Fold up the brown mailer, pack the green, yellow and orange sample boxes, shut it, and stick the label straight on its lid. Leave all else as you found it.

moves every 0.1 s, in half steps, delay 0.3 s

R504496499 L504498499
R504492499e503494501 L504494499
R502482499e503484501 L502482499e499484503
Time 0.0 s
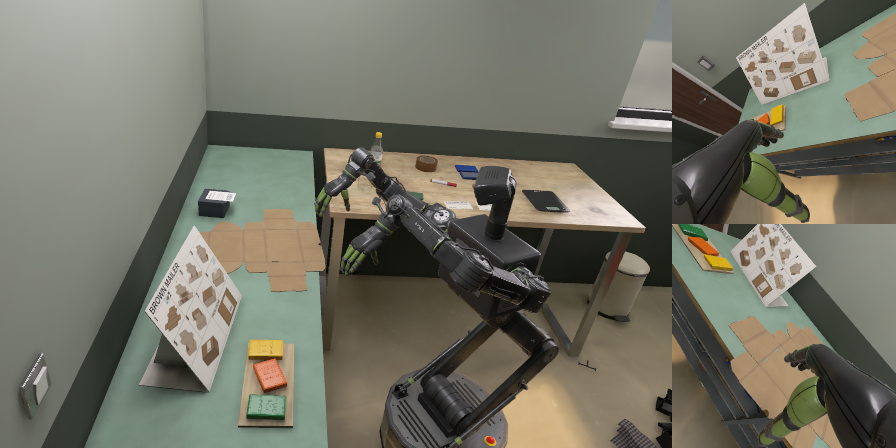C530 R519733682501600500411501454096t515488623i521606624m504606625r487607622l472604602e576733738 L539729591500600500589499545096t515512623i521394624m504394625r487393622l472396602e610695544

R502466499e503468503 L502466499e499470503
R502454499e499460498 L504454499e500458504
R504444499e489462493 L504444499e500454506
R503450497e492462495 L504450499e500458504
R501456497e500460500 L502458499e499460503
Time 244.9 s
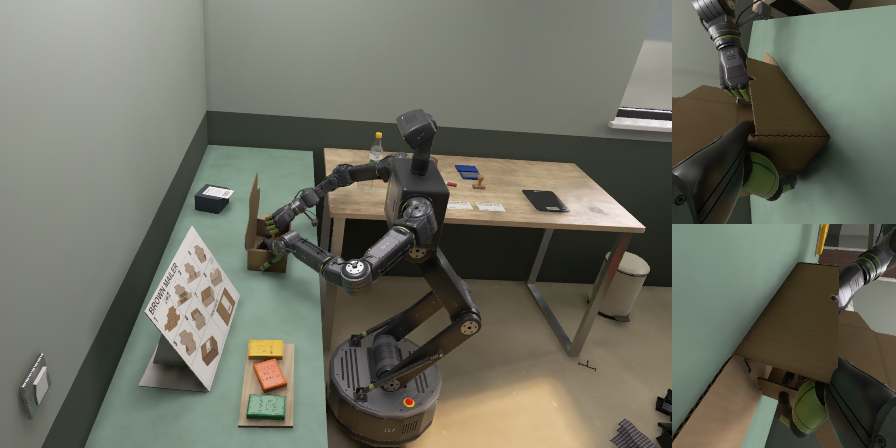C530 R452773702418555514484501401000t514534608i520547607m506546565r490543556l478542551e530743785 L457776648445584497504499400017t514472625i521439625m504441625r487444622l472443609e535729573

L502530500494498506500
L502528502494496506500t505470487l500501500
L502528504492496506500
L502528506494496506500
L502528506494496506500
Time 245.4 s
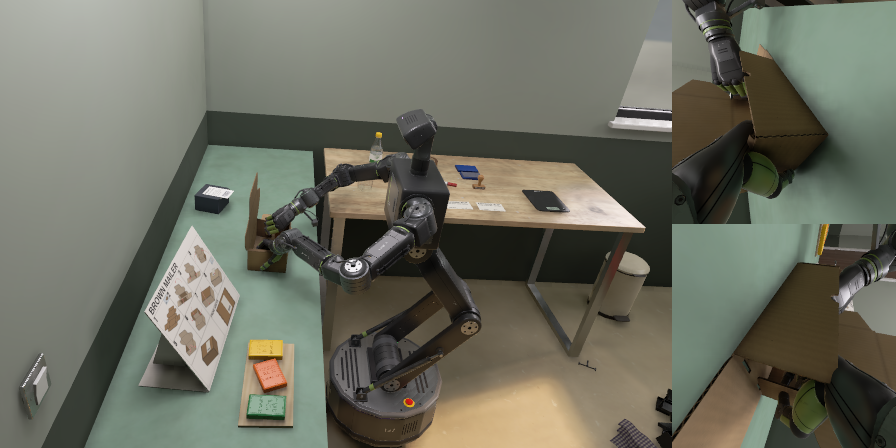C530 R452772702418555514484501401000t514534608i520547607m506546565r490543556l478542551e530742785 L457777647446584489509492401004t514465623i520446623m504445623r488445621l473442609e534728574

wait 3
L502530508
L502534510
L502536510492496504500
L501538512
hold
hold
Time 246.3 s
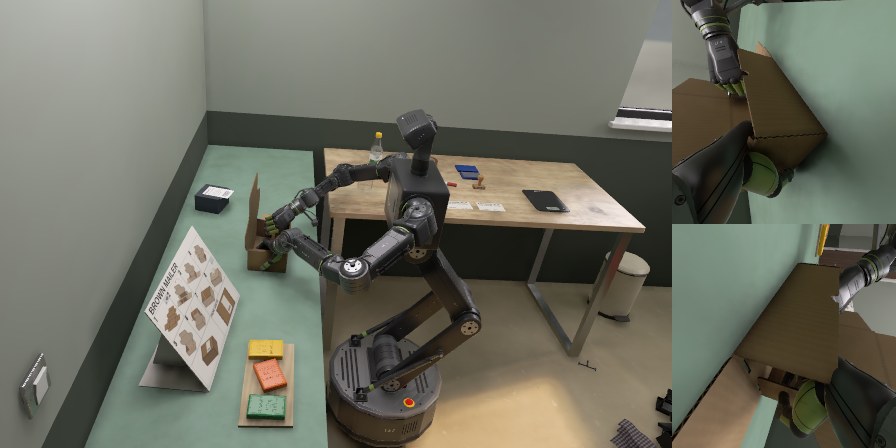C530 R452772702418555514484501401000t514534608i520547607m506547565r490543556l478542551e530742785 L457777647446583488510492401004t514464623i520445623m504444623r488444621l473443609e533728575

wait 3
Lt504476490i500508497m501503499r500502499
Lt504479492i500506498m501502500
Lt504481493i500505498m500501500
Lt504482494m500501500r500501500
Lt503483494i500504499
Lt503484494
Li500503499
Lt503485495m500501500
Lm500500499
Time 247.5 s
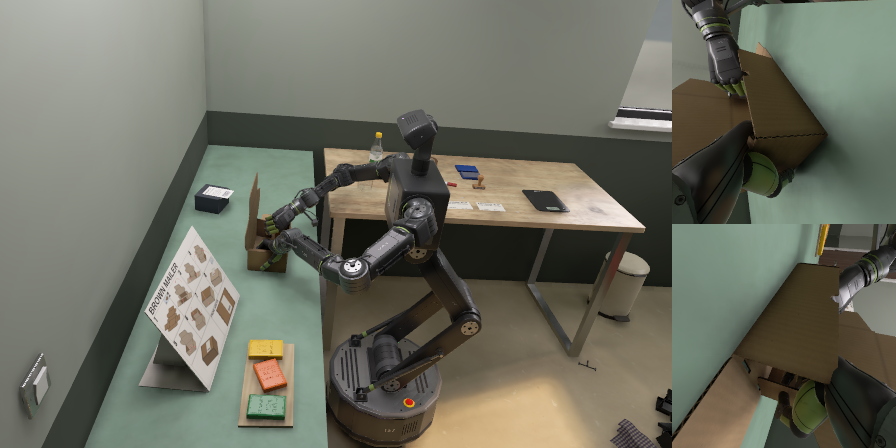C530 R452772702418555514484501401000t514534608i520547607m506547565r490543556l478542551e530742785 L457777647446584488509492401005t514465623i521445624m504444623r487444621l473443609e533728575

Lm500500499
Lt503482493i500504498m500501499r500502499
L502526510t505473488i499509496m500504499r501503499
L502516508t505472488i499510496
L502508508494496506500t505472488
L502500508496498506500
L502496506498500506500t505472487
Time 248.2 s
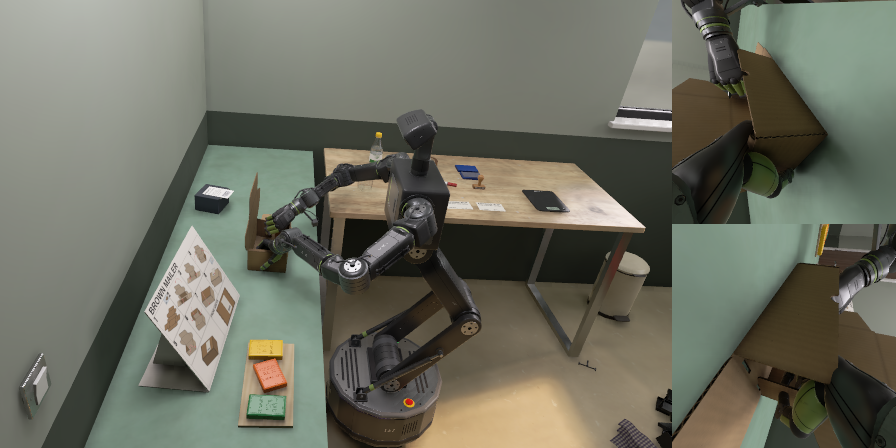C530 R452772702418555514484501401000t514534608i520547607m506547565r490543556l478542551e530742785 L457777647447584488509491401004t514464623i520445623m504444623r488444621l473443609e533728575

L502492506502500506500
L502490506504502506500
L500490506506504504500t504472487
hold
L502494506504502504500
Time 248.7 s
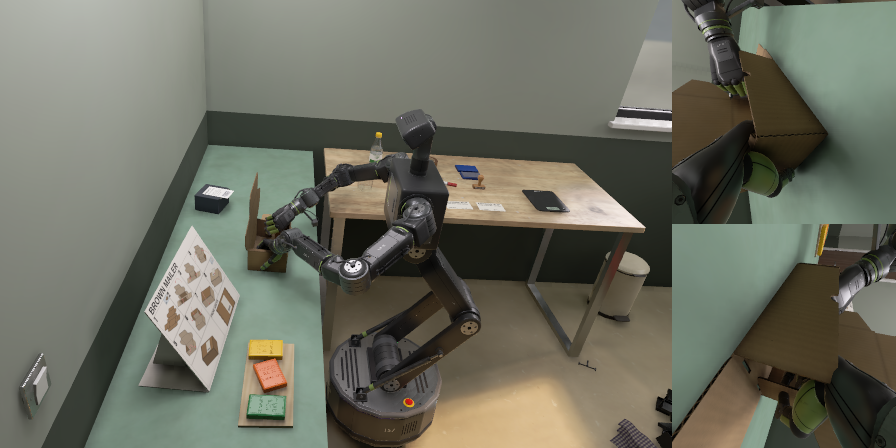C530 R452772702418555514484501401000t514534608i520547607m506547565r490543556l478542551e530742785 L457776647446583490508493401004t515465623i520446623m504444623r488444621l473443609e534728574

hold
L502494504t503471486
hold
hold
L502498504t502471486
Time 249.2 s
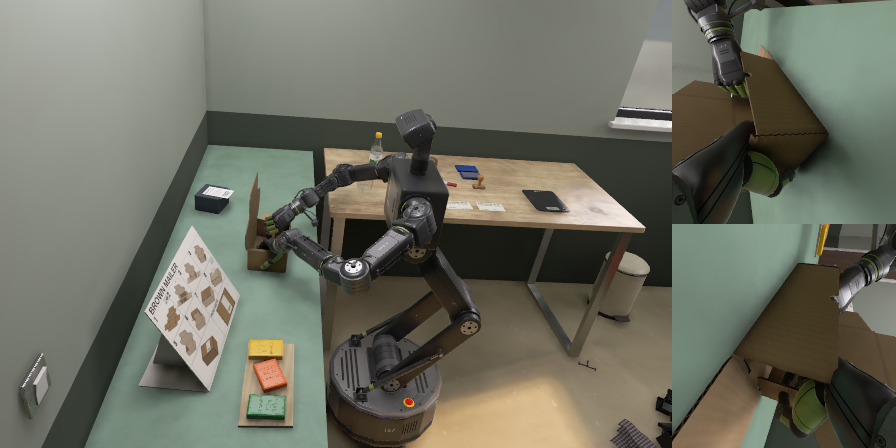C530 R452772702418555514484501401000t514534608i520547607m506547565r490543556l478542551e530743785 L457776647445583490508494401004t515465624i520446623m504445623r488445621l473443609e535728574

L502504504
L502508504502502502500i500509496
L502514504500500502500
L502518504
L504522504500500504500
L502526504
L502530504498500502500t504472487r500503499
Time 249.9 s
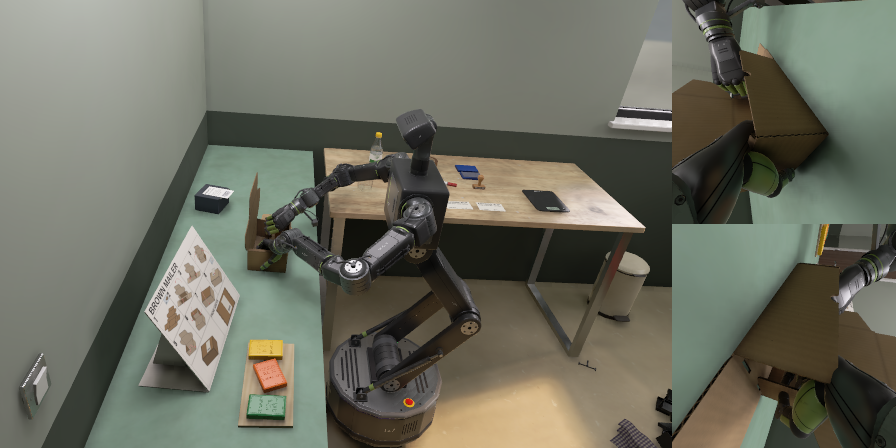C530 R452772702418555514484501401000t514534608i520547607m506547565r490543556l478542551e530742785 L457777647446583490509493401004t515465623i520446623m504445623r488445621l473443609e534728574

hold
hold
L502530504
L502530504498500504500
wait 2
Lt504476490i500507497m500502499r500502499
L502532504t503479492i500505498m500501500
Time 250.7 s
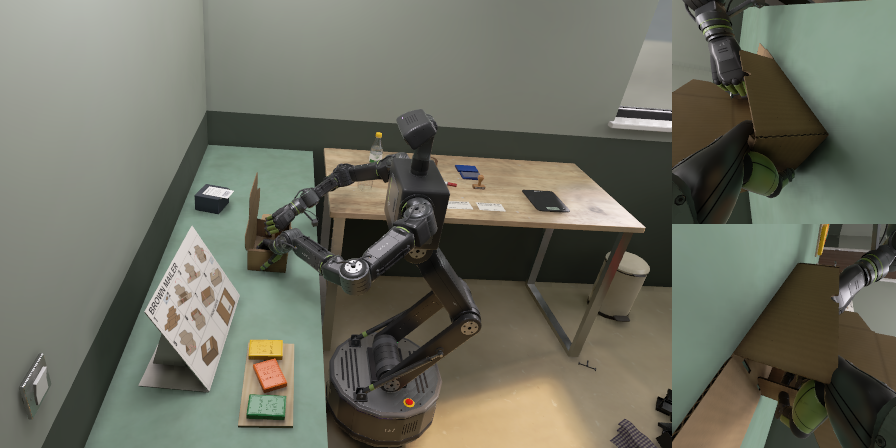C530 R452772702418555514484501401000t514534608i520547607m506547565r490543556l478542551e530742785 L457777647446583490509493401004t514465624i520446623m504445623r488445621l473443609e534728574

L502534504t503482493i500503499m501500500
L502536504t502483494r500501500
L502538504t502484494i500502499m500499500
Lt502485495i500501499
Lt502486495
Li500501500
Lt503486496
hold
Lt503487496
Li500501500
Lt502490497
Lt501497499i500500499
Lt500501500i500499500m500499500r500499500l500499500
Lt500501500i500498500m500498500r500498500l500498500
L502538502492496506500
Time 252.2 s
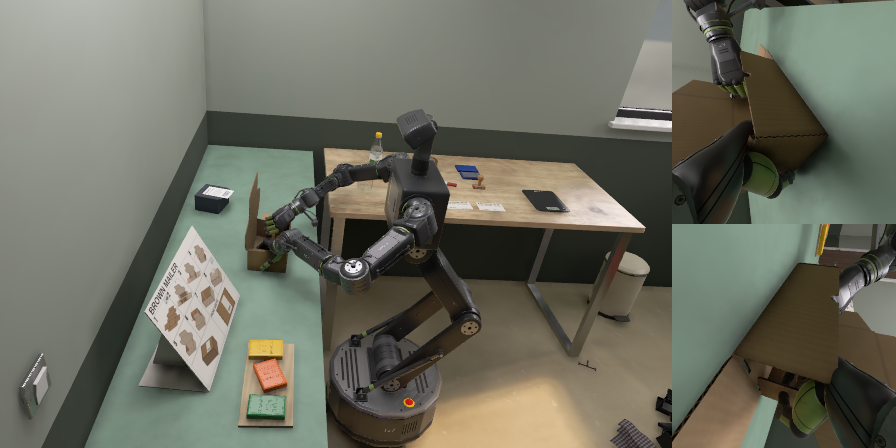C530 R452772702418555514484501401000t514534608i520547607m506547565r490543556l478542551e530742785 L457777647446584491508494401007t514467624i520446623m504444623r488445621l473443609e534728574

Lm500499500l500499500e500508504
hold
hold
Lt501498500
hold
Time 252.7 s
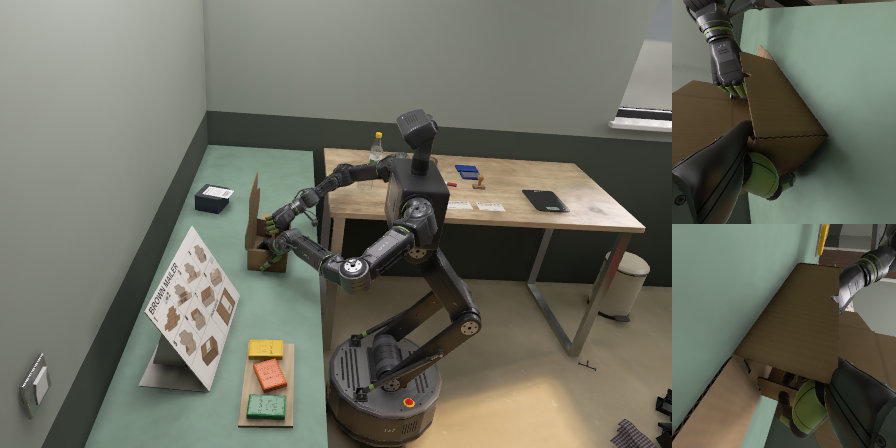C530 R452772702418555514484501401000t514534608i520547607m506547565r490543556l478542551e530742785 L457777648446584491508494400011t513470624i520444624m504442623r488443621l473441609e534727574

Lt501497500
L500536500
L500526500494496506500t501497499
L502516500496498506500t501497499
L502508500498498506500t501497499
L500500498498498506500i500501500
L500498498500500506500t501496499
L500496498
L502496498i500502499
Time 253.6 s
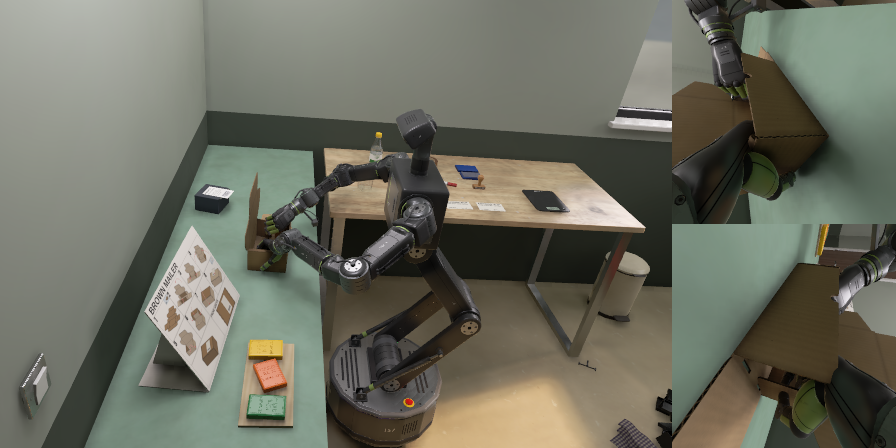C530 R452772702418555514484501401000t514534608i520547607m506547565r490543556l478542551e530742785 L457777648446584492507495400011t514469624i520443624m504442623r488443621l473441609e534727574

L502498500500500502500t500496499
L500498500
Lt499496499
hold
hold
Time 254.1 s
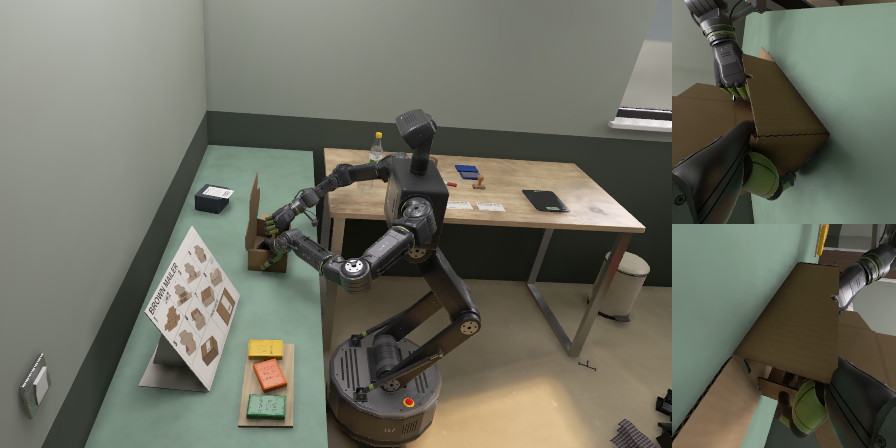C530 R452772702418555514484501401000t514534608i520547607m506547565r490543556l478542551e530742785 L457776647445583493507495400011t515469624i520444624m504442623r488443621l473441609e535727573

hold
Lt499495499i500502499
L500500498
Lt498495499
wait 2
L500502498t501500501i500494502m500501502r500504500l500505500
L500504498t501501501
L500506498m500502502r500502500l500505500
L500508498m500504500r500499500
L500508498m500505500
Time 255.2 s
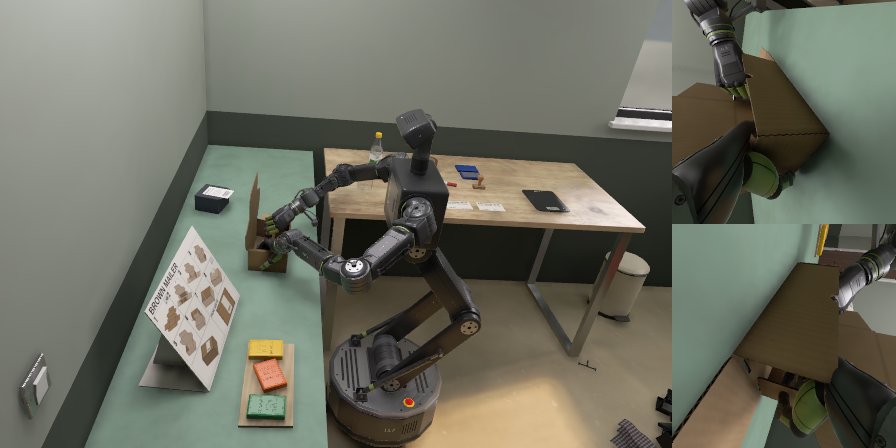C530 R452772702418555514484501401000t514534608i520547607m506547565r490543556l478542551e530742785 L457776647444583492507495400011t514469624i520441624m504442625r487444622l472443609e535727573

L500510498m500503499
L500514498t501492498i500502499m500501499r500501500l500498500
L500516498t502486496i500505498m500502498r500502499
L500522498t502482495i500507498m500503498
L500526498t502484495r500502499
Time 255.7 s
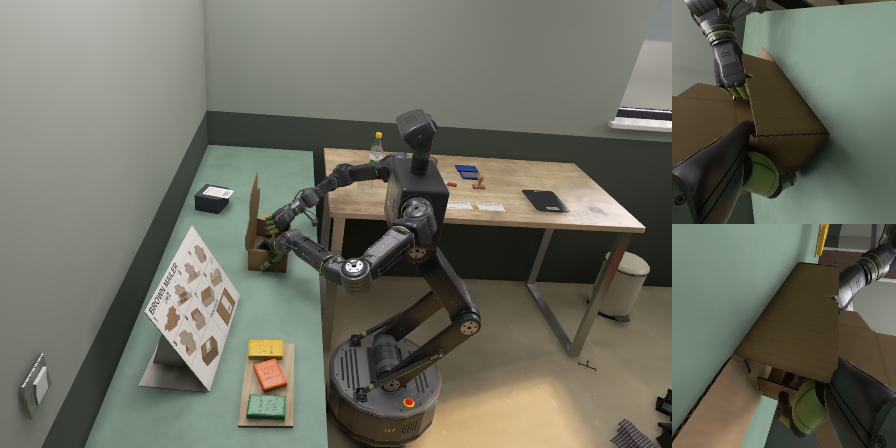C530 R452772702418555514484501401000t514534608i520547607m506547565r490543556l478542551e530742785 L457776647444583493507496400012t514469625i520438625m504445626r487444622l472447609e535728573

L500530498
L500534498
hold
hold
hold
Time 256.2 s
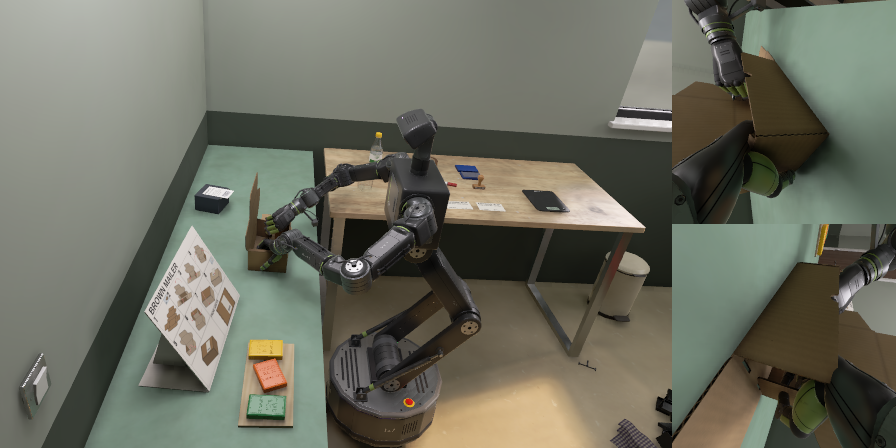C530 R452772702418555514484501401000t514534608i520547607m506547565r490543556l478542551e530742785 L457777647445583492508495400006t514467624i520445623m504446625r487446621l472445609e534728574

L498522498t501492498m500501499
L498512496502504504500t501500500m500500501r500500501
L496504498t500502500i500498500m500498500r500498500l500498500
L496500498t500504500i500495500m500496500r500496500l500495500
L496496498r500496499
L498496498r500497500
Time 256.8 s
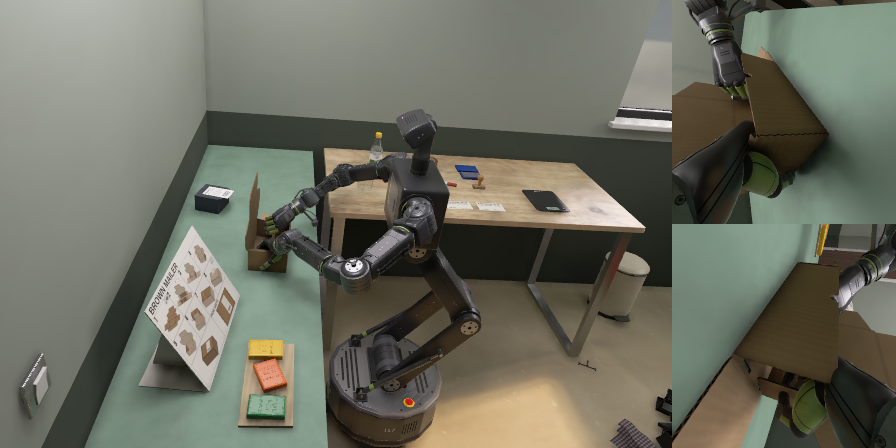C530 R452772702418555514484501401000t514534608i520547607m506547565r490543556l478542551e530742785 L457776647445583492507495400009t514469624i520445623m504445625r487445622l472444609e534728574

Lt500501500m500499500
hold
L500502500m500500499
L500506498
L500510498
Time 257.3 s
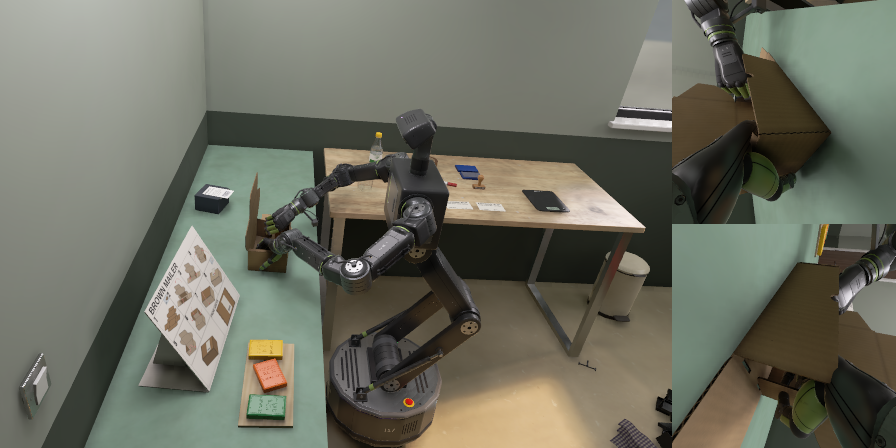C530 R452772702418555514484501401000t514534608i520547607m506547565r490543556l478542551e530742785 L457776647444582493506495400016t514472624i520440623m504440625r487441621l472440609e535728573

L500510498
L500510498
Lt500501499
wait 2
Lt501501500i501498502m500503501r500504500l500506500
Lt501501501
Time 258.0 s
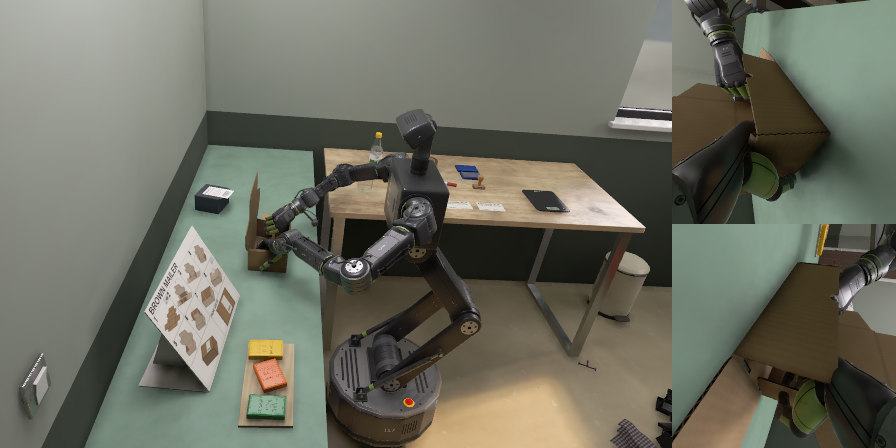C530 R452772702418555514484501401000t514534608i520547607m506547565r490543556l478542551e530742785 L457776647444583493506496400017t514472623i520440623m504440624r487441621l472440609e535728573

Li500499502m500499501r500504500l501506500
Li500503501r501500500
Li500504500
Li500506500
Li500506500
Li500506500
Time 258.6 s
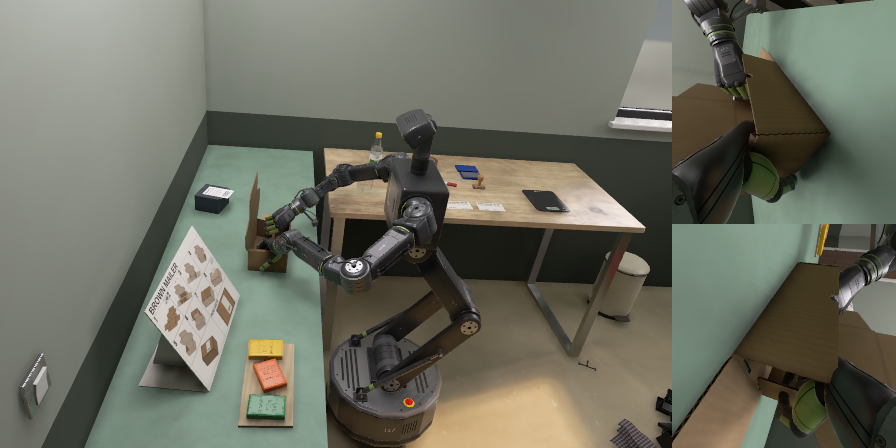C530 R452772702418555514484501401000t514534608i520547607m506547565r490543556l478542551e530742785 L457776648444583493506496400019t515474624i521439626m504440625r487444622l473446610e535728573

Lt501490498i500503498m500502499l500499500
Lt502478494i499508496m500506498r500502499
Lt503468488i499513493m501508496r500503499
Lt503471488i499514493m501507497r500503499
Lt503472488i499514494m501506498l500502499
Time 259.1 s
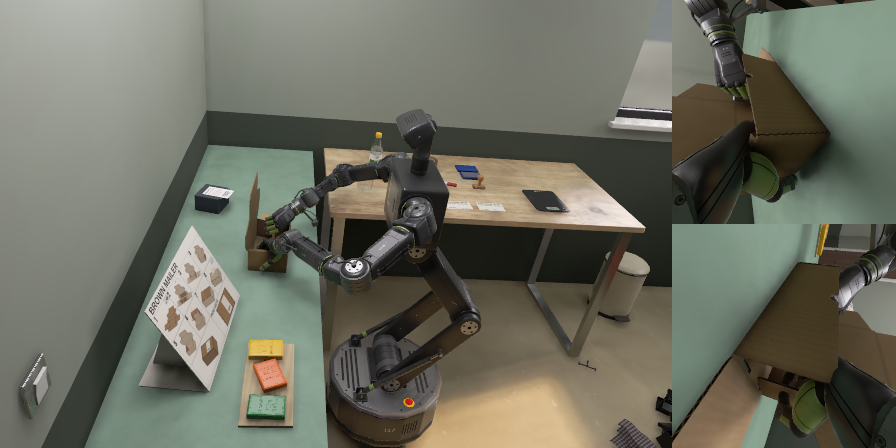C530 R452772702418555514484501401000t514534608i520547607m506547565r490543556l478542551e530742785 L457776648444583493506496400015t515472624i521445626m504440625r488443621l473446609e535728573

Lt503472488r500502499
hold
L500508498i499514493
hold
hold
hold
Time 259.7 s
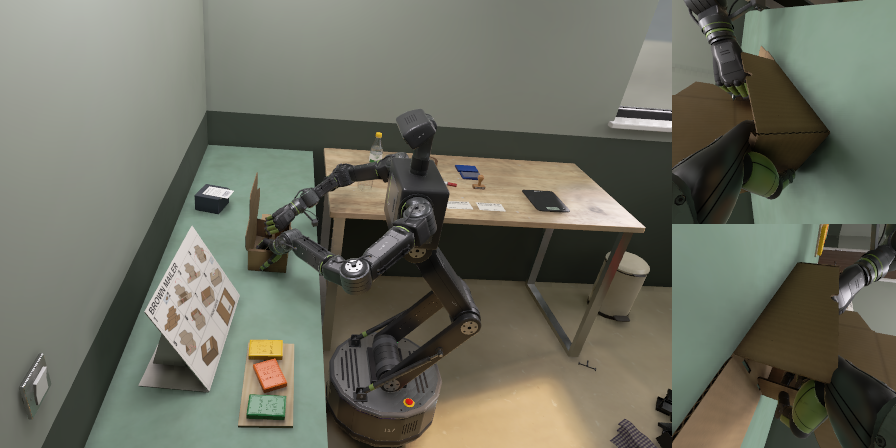C530 R452772702418555514484501401000t514534608i520547607m506547565r490543556l478542551e530742785 L457776647445583492507495400004t515466623i522448624m505446623r488446620l472447609e535728573

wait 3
L500512498500502500500
L500514498498500500500
L500520500496498502500i497513494m500505497l501501500
L500524500494498500500
L500528500492496500500m500504498l500501500
L500532500490494500500
L500536502488492499500
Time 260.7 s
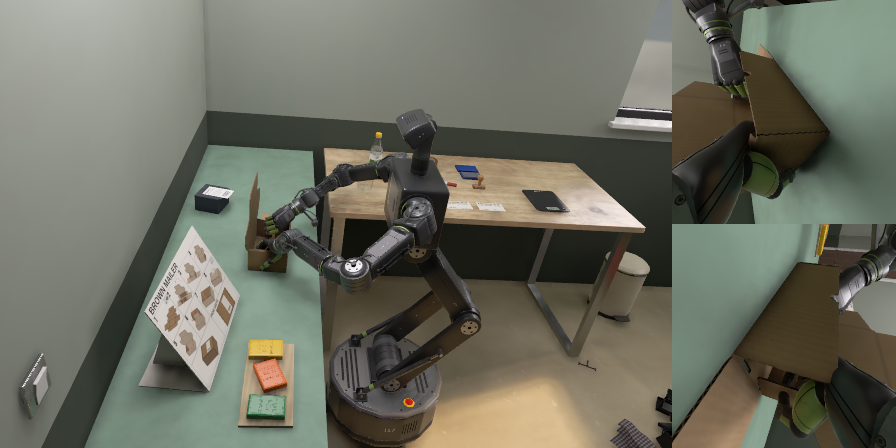C530 R452772702418555514484501401000t514534608i520547607m506547565r490543556l478542551e530742785 L457776647444582490508493401004t515465623i522447624m505446623r488446620l473447609e534728574

L500538502486492501500
L500538502484490501500
L500538504482488499500
L500538504482486499500
L500538504482486499500
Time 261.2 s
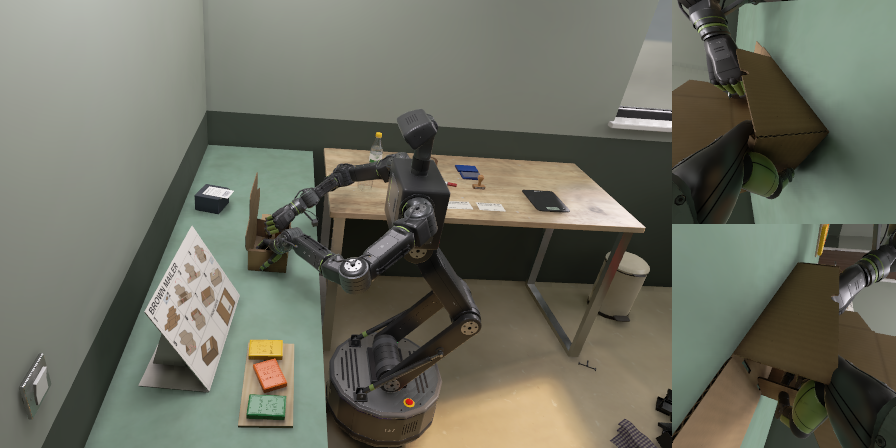C530 R452772702418555514484501401000t514534608i520547607m506547565r490543556l478542551e530742785 L457777647444582487509490401004t515464623i521446625m505445623r488445621l472446609e533727575

L500538506482486499500
hold
hold
L502530506
L502522506
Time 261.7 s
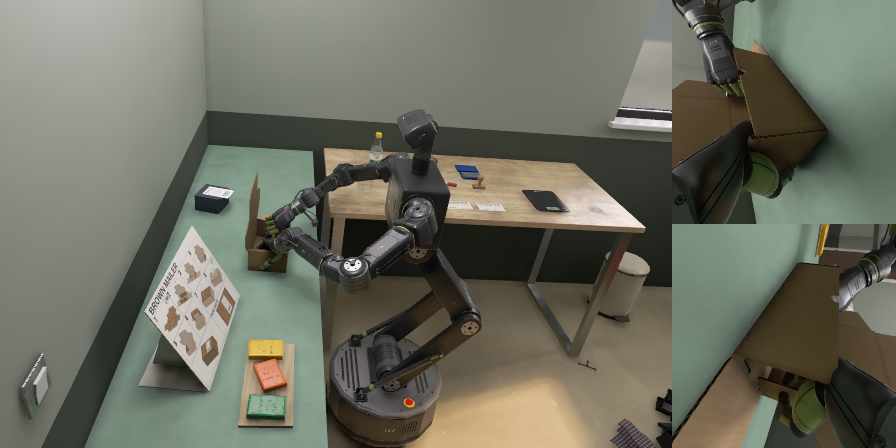C530 R452772702418555514484501401000t514534608i520547607m506547565r490543556l478542551e530742785 L457776646443581484509488401004t516463622i521444625m505443624r488444621l473446609e533727575

L502512504
L500504502
L498498500
L498494498
L496496496
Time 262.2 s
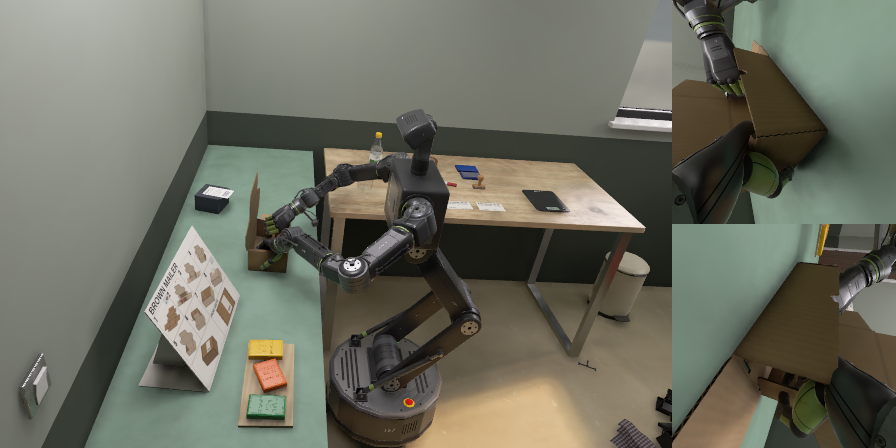C530 R452772702418555514484501401000t514534608i520547607m506547565r490543556l478542551e530742785 L457776646445582485510488401004t515462622i521444625m505443624r488443621l473446609e533727575

hold
L496502494
hold
L494504492
hold
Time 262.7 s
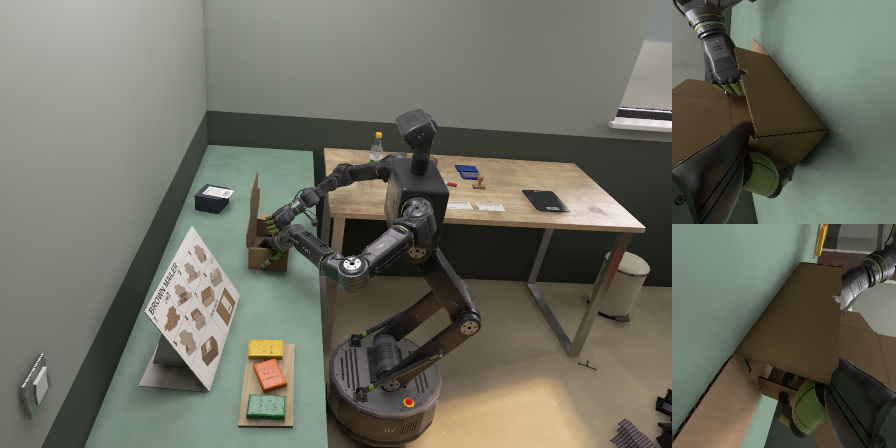C530 R452772702418555513485500401000t514534608i520547607m506546565r490543556l478542551e530742785 L457775646445581482511486402004t515462622i521444625m505443624r487443621l473445610e533727575

hold
L494506494496494498500
L494510496504498498500
L494510496508502500500
L496506496510506500500
L496504496506504500500t504473488r500502500
hold
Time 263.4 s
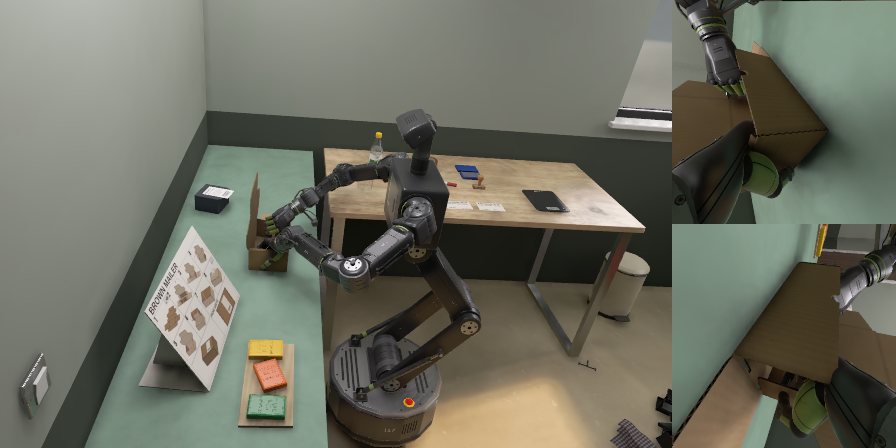C530 R452772702418555513485501401000t514534608i520547606m506546564r490543556l478542551e530742785 L457776646445582487509490401004t515463623i521445625m505444624r488444621l473446609e534728574

L496504494502500502500
hold
R500518500t504515490i502490492m500499499
R500510500t502505497i501496497 L498510496504502502500
R500502500t500499500i500501500m500501500 L500514496506502502500
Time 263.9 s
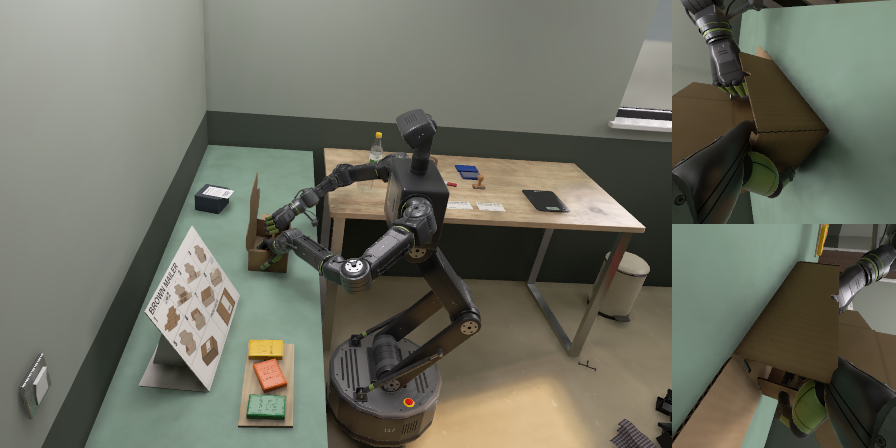C530 R452772702418555514484501401000t514534608i520547607m506546564r490543556l478542551e530742785 L457776646445583490507493401004t516464623i521446625m505445624r487445621l473447609e535728573

R500496500t500497500i500503501m500501500 L500518496t503472487i499514494m500504498r500503499e506502494
R500484500t500495499i499505501m500501500 L500520494
R500452502t500486497i498519501m500500502r500498504l500499504 Lt503473488i499515494m500505498
R500424504500500504500t501481497i497522501m500498505r500499504l500499503
R504430502499496488500t501487497i498518500m500497508r500498507l501498506
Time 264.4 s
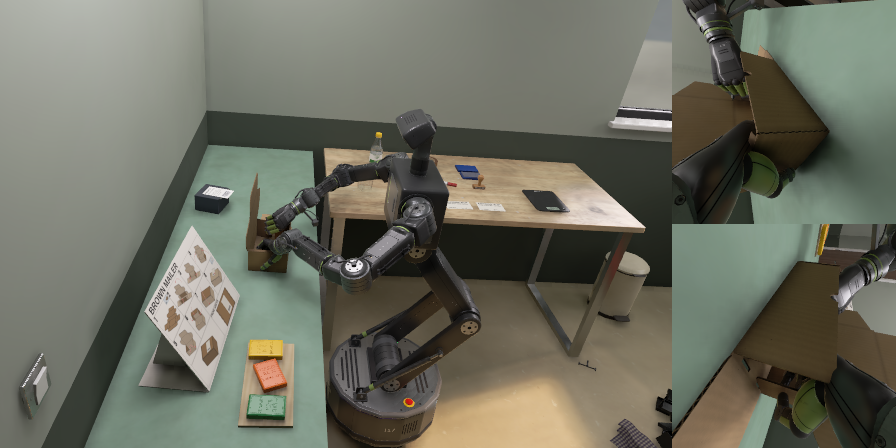C530 R452771702417554514484501401003t514530609i520550607m506547565r490543556l478542551e530743785 L457776646445583491507494400004t515465623i521446625m505445624r487445621l473447609e535727573

R506456498495492472500t502499499i499509500r500500504l501499502
R506470494494490466500t502505500m500499504r500500504l501498503
R506474492494490464500m500499502r500500502l501499503
R507484488496492464500t500503500r500500502 Li497516492r501503499
R507494482496496462500r500500502
